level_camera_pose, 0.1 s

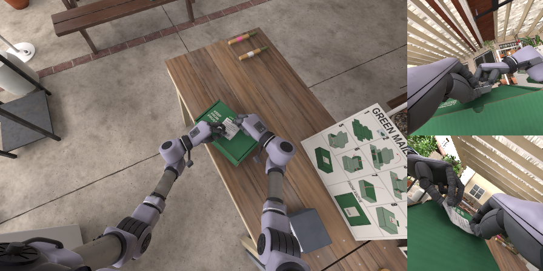R 140 722 339, -43 74 52, -47 -67 57, 0, tips 15 46 121, 21 54 126, 5 50 124, -12 43 56, -28 40 51. L 78 711 286, 85 49 20, -35 80 -49, 0, tips 15 -41 124, 21 -53 126, 5 -59 124, -12 -43 57, -28 -40 51. Base. Camera 811, 0 93 36, 100 0 0
R535681335457574552453433557000t500500500i500500500m500500500r500500500l500500500 L520678321585549520465580451000t500500500i500500500m500500500r500500500l500500500 B500500500

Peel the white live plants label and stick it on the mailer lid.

R535682334458574552453433558000t500505497i499492497m500494497r500500499 L519678321585549520465580451002i500499500m500498500r500501499
